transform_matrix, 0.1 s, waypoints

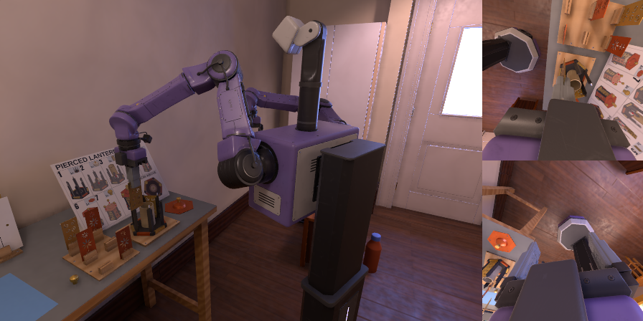R 488 -160 267, 0 0 -100, -48 -88 0, 94. L 403 423 242, 0 0 -100, 94 34 0, 1. Base. Camera -436 672 607, 72 -61 -33, -64 -77 1
right matrix: 0.877 -0.481 -0.001 0.488 -0.481 -0.877 -0.001 -0.160 0.000 0.001 -1.000 0.267; gripper: 0.094
left matrix: -0.340 0.940 0.001 0.403 0.940 0.340 0.005 0.423 0.004 0.003 -1.000 0.242; gripper: 0.001
base: 0.000 0.000 0.000

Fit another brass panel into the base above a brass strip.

right matrix: 0.877 -0.481 0.000 0.488 -0.481 -0.877 0.000 -0.160 0.000 0.000 -1.000 0.267
left matrix: -0.342 0.940 0.005 0.431 0.940 0.342 0.002 0.355 0.000 0.006 -1.000 0.227; gripper: 0.000
